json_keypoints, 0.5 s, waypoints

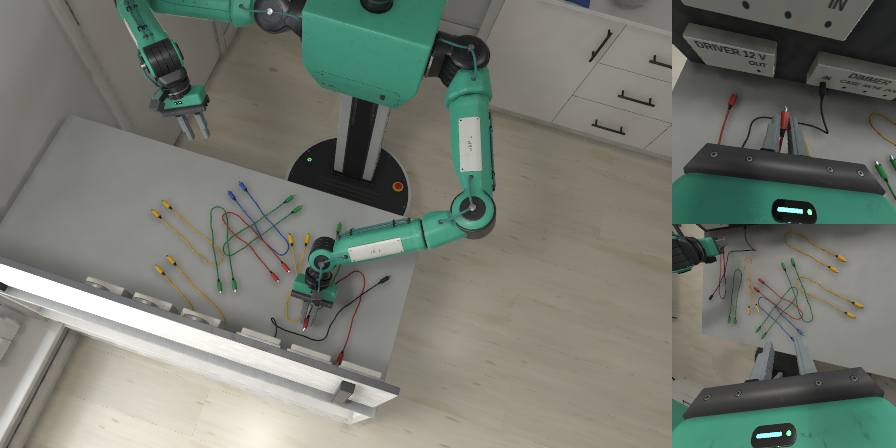R 437 -336 345, 28 35 -90, 30 -92 -26, 30. L 747 60 104, 64 1 -77, 1 -100 0, 11. Base. Camera 1031 150 1468, -39 -7 -92, -30 95 6
{"right": {"points": [403.7, -377.4, 452.3, 429.1, -312.5, 351.5, 444.3, -358.7, 338.2]}, "left": {"points": [670.0, 58.7, 196.2, 747.4, 44.1, 104.4, 747.1, 75.5, 104.4]}, "base": [0.0, 0.0, 0.000]}

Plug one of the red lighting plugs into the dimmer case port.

{"right": {"points": [404.0, -378.3, 451.8, 429.4, -313.3, 351.0, 444.6, -359.5, 337.7]}, "left": {"points": [676.2, -47.9, 187.3, 753.8, -55.9, 95.6, 753.6, -35.9, 95.8]}}
